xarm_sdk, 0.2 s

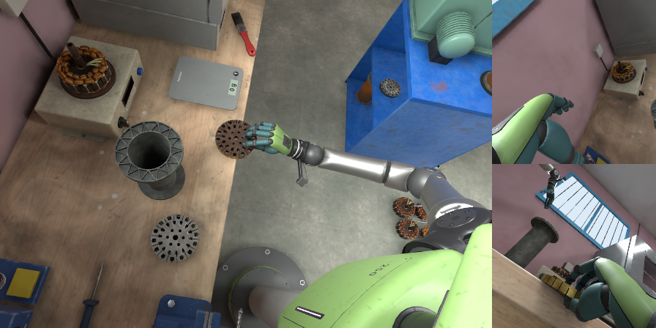R 519 -132 9, 64 69 -33, 22 25 94, 10, tips 17 34 124, 30 59 125, 5 60 124, -12 58 122, -27 56 109. L 520 381 478, 0 0 -100, -98 -19 0, 96, tips 15 12 123, 21 -106 124, 4 -106 125, -13 -107 122, -28 -104 102. Camera 259 174 823, 23 -30 -93, -55 -82 13
right.set_servo_cartesian([518.6, -132.5, 9.3, 109.3, 0.3, 137.1])
right.set_gripper_position(88)
right.move_thumb(17.0, 34.4, 123.8)
right.move_index(30.3, 58.8, 124.6)
right.move_middle(5.1, 59.9, 124.5)
right.move_ring(-12.0, 58.5, 121.5)
right.move_little(-27.5, 56.5, 108.7)
left.set_servo_cartesian([520.4, 381.3, 478.4, -180.0, 0.0, -79.2])
left.set_gripper_position(850)
left.move_thumb(15.0, 11.9, 123.1)
left.move_index(21.1, -105.6, 124.2)
left.move_middle(4.0, -106.2, 125.3)
left.move_ring(-12.6, -106.9, 121.5)
left.move_little(-28.2, -104.4, 102.2)

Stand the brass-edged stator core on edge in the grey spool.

right.set_servo_cartesian([518.3, -131.8, 9.1, 110.7, 0.4, 137.4])
right.set_gripper_position(0)
right.move_thumb(21.4, 75.2, 100.7)
right.move_index(19.4, 37.3, 114.6)
right.move_middle(5.0, 48.4, 119.1)
right.move_ring(-11.4, 52.4, 119.4)
right.move_little(-27.7, 56.6, 108.8)
left.set_servo_cartesian([520.4, 381.7, 478.3, -180.0, 0.0, -79.2])
